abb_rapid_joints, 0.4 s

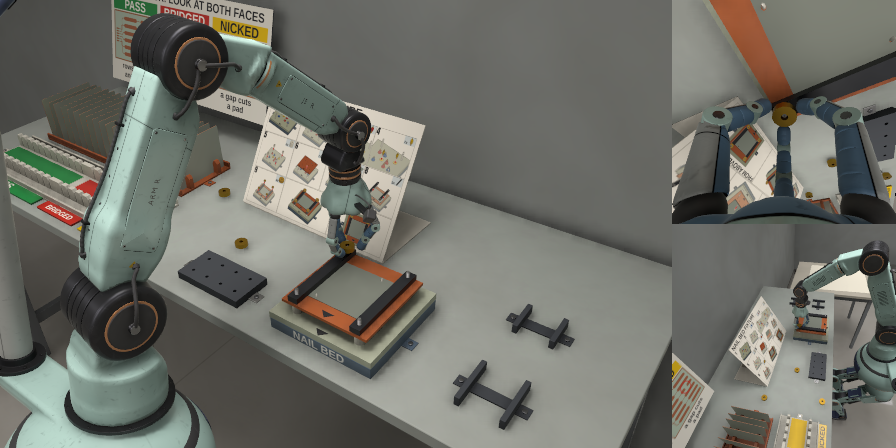R joints 12 13 108 3 48 -138, 419 -90 100, 0 0 -100, -56 83 0, 34, tips 0 -25 146, 21 13 146, -22 12 147. Torso joints 179. Base. Camera -411 -712 853, 65 51 -56, 60 -80 -4
MoveAbsJ [11.9,12.7,108.4,2.6,48.3,-137.8], vmax, fine, tool0;
g_MoveTo 33.9;
Set_thumb [0.0,-25.1,146.2];
Set_index [21.5,12.6,146.3];
Set_middle [-21.7,12.3,146.8];
Set_torso [179.2];
Set_base [0.0,0.0,0.0];

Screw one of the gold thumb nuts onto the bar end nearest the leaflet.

MoveAbsJ [11.8,12.8,108.5,2.6,48.2,-137.5], vmax, fine, tool0;
g_MoveTo 25.5;
Set_thumb [0.0,-21.1,146.2];
Set_index [17.5,10.6,146.3];
Set_middle [-16.7,9.3,146.8];
Set_base [0.0,0.1,0.0];
